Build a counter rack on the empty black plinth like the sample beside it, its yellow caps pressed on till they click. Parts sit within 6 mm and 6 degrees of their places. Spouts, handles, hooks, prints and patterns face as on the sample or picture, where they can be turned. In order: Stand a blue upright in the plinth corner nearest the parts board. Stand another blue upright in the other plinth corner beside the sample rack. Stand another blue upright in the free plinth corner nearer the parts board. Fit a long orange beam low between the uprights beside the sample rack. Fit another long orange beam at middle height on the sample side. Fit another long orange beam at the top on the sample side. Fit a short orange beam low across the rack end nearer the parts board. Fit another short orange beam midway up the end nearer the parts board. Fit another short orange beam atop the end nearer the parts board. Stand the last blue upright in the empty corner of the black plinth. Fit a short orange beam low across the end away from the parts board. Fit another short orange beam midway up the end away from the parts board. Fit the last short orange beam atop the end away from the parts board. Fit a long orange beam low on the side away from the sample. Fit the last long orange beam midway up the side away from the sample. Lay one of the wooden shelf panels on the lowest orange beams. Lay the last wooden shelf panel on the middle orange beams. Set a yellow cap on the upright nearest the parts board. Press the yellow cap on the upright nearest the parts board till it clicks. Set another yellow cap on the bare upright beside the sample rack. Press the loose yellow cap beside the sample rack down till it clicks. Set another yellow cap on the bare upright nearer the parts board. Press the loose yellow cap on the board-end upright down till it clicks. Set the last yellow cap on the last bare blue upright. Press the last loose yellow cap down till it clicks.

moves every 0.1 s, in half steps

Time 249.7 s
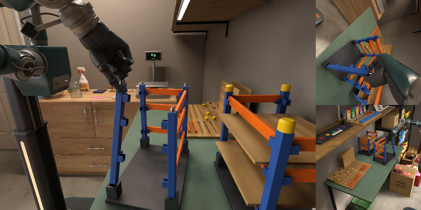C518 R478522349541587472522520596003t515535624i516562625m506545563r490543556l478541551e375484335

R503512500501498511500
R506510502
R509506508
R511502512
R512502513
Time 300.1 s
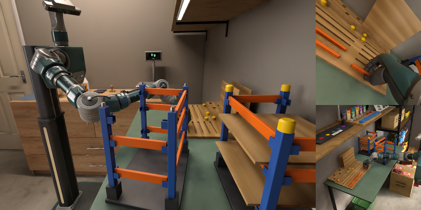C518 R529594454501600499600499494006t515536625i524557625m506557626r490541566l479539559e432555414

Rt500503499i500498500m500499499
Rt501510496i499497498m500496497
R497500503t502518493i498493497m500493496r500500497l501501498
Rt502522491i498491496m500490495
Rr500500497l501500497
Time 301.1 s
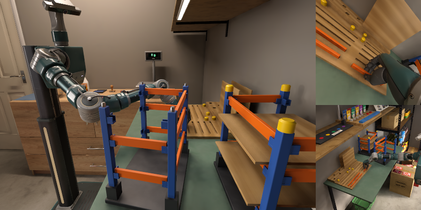C518 R528595454501600499600499494003t515539624i524556625m507556625r490541559l479539554e432555414

R499486502e504488495
R499472502
R498450499500502500500r500501498l500501498
R495432496502504501500
R493416486500508503500
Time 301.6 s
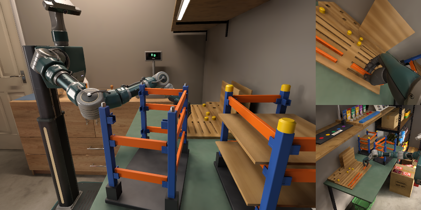C518 R528583453501600500600499492003t515539624i524556625m507556625r490542556l478541551e433551412

R491410477500512506500
R488404471502516507500
R486402467503520508500
R487398463503522508500
R489394458505524507500e516442490
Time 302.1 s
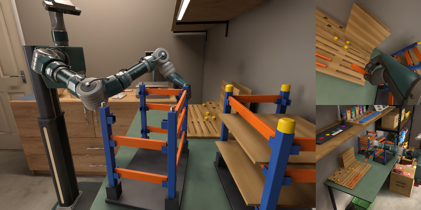C518 R526558444495600503597506476003t515539624i524556625m507556625r490542556l478541551e437540410

R487394454505524507500
R486396446505526507500
R487402439503528505500
R490408433503532503500
R493418423504534501500
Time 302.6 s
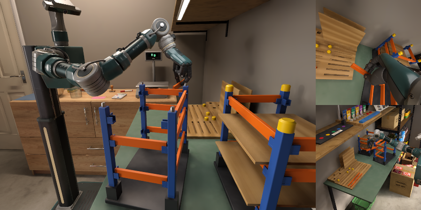C518 R523533429492599509587511452003t515539624i524556625m507556625r490542556l478541551e439526407

R494426413503536500500
R496440401500538497500
R497452397497538495500
R495464393497538495500
R489472390497540495500e483472477
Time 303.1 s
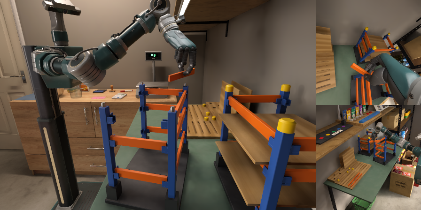C518 R522520402499599511567509426003t515539624i524556625m507556625r490542556l478541551e438516403

R484478391497540495500e483476477
R477484390498538496500e480478477
R471490393498538496500
R466496393498538496500
R462502398497540497500
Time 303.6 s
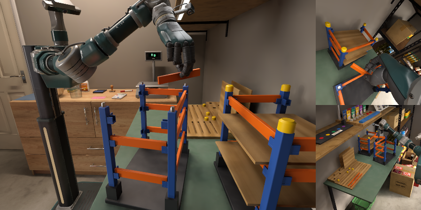C518 R516518373506599509538506408003t515539624i524556625m507556625r490542556l478541551e432511397

R456506404496540499500
R450512417496540502500
R447520430495542503500
R442528447495542506500
R439534463496540507500
